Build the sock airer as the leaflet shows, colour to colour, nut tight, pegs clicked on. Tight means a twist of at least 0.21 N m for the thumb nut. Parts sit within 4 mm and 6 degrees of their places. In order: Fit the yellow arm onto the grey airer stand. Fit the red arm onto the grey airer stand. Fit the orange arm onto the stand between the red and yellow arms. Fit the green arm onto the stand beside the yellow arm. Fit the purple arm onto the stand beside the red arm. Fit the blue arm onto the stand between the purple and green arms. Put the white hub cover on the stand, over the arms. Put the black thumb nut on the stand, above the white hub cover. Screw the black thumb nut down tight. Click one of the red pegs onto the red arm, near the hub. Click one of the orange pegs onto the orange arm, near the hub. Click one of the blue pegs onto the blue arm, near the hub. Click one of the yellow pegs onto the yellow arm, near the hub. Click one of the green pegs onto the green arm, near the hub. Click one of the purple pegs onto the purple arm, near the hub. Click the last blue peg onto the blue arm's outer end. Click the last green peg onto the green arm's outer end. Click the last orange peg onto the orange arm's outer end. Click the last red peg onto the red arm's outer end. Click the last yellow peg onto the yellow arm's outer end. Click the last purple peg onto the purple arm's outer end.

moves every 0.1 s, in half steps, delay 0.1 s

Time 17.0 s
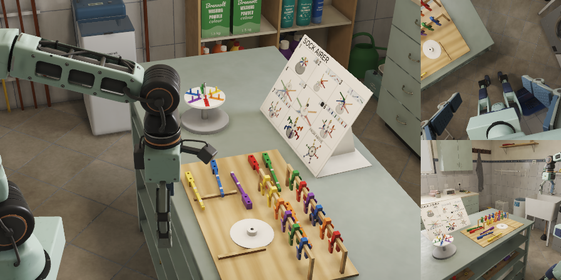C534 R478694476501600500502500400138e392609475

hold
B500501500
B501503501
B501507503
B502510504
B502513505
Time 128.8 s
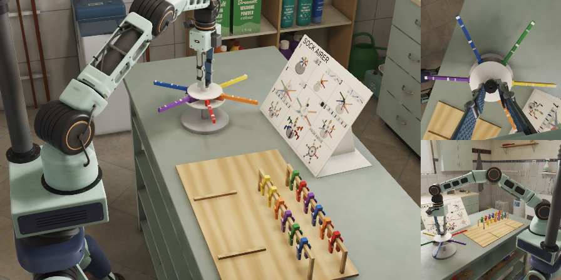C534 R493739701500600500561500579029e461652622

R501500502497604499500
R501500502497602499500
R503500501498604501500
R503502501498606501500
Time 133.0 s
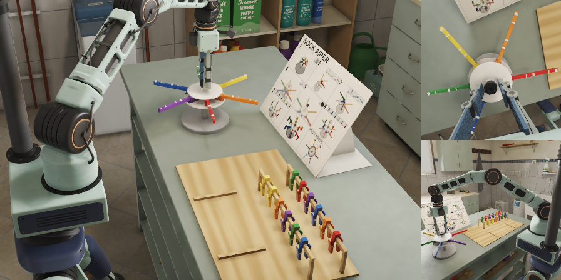C534 R494740701500600500524500403038e450651628

R498500501503396501500
R500498500501396502500
R500500500500396500500
R500500500500396500500
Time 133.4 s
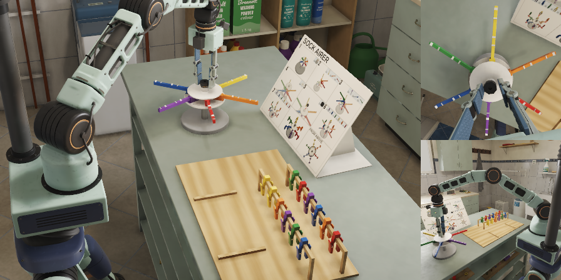C534 R494740701500600500585500448038e454650626

R500500500500396500500
R498500501501396502500
R498502501501398502500
R500500500502396499500
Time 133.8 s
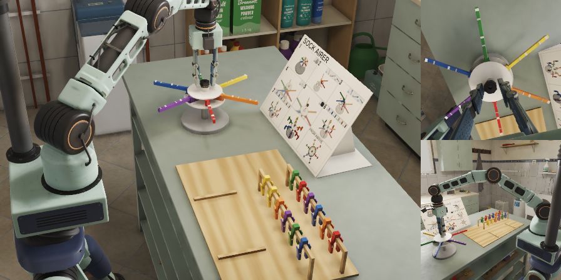C534 R494740701500600500597500524038e457651624

R500500500502398499500
R498498501501396502500
R500500500501396502500
R500500500502396499500
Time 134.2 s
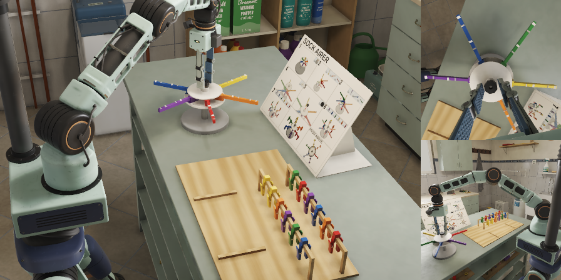C534 R493740702500600500543500590038e461652622

R499500498502400499500
R500500500500430500500
R500502500500474500500
hold
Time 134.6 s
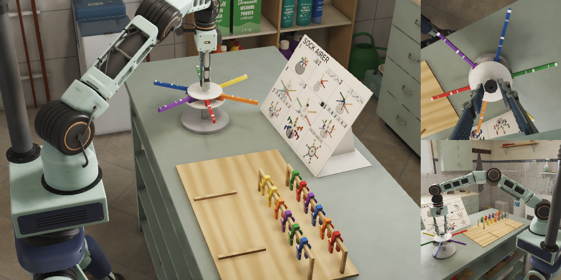C534 R494740701500600500486500599038e464653620

R500498500500500500462
hold
hold
hold
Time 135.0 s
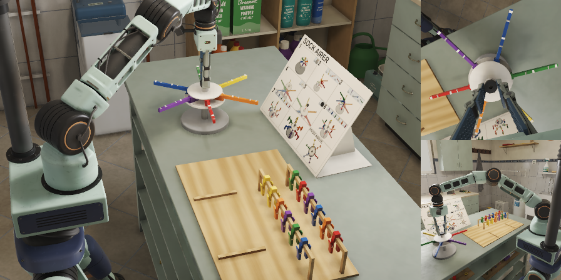C534 R494740701500600500484500599029e464653620

hold
hold
R500500500500544500500
R500502500500588500500
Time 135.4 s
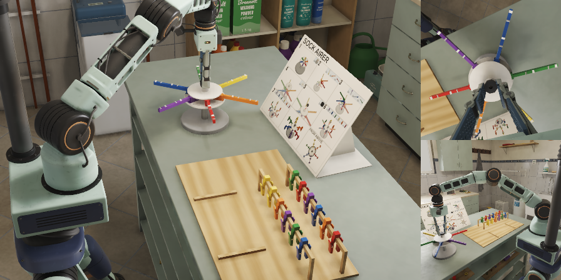C534 R494740701500600500488500599029e464653620

R500502500498604501500
R500502500498604501500
R500502500498604501500
R501502502497604499500
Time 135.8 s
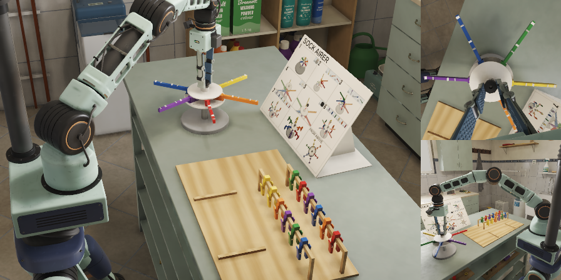C534 R494740701500600501561499579029e461652622

R501502502497602499500
R501502502498604501500
R501502502498606501500
R503502501498602501500
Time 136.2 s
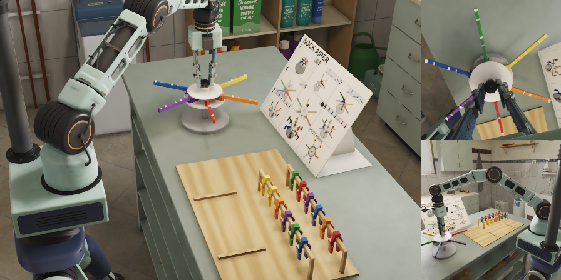C534 R493740701501600501597499522029e457650624

R503502501498602501500
R503502501498604501500
R503502501498602501500
R504502500498602501500
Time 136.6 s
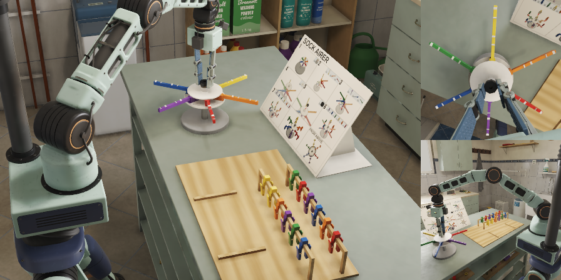C534 R493740701500600500585500447029e453650626

R504502500498604501500
R504502500498606501500
R504502500499604498500
R504502500499606498500
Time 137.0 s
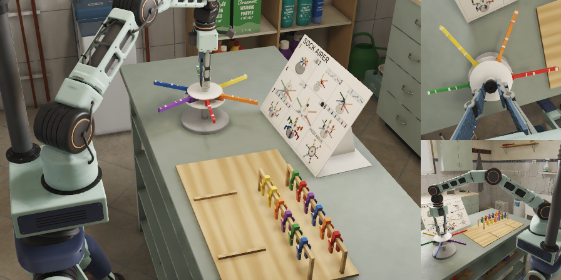C534 R493740702499600500513500401029e450650628

R506502499497604499500
R506502499497602499500
R506502499497602499500
R506502499497604499500
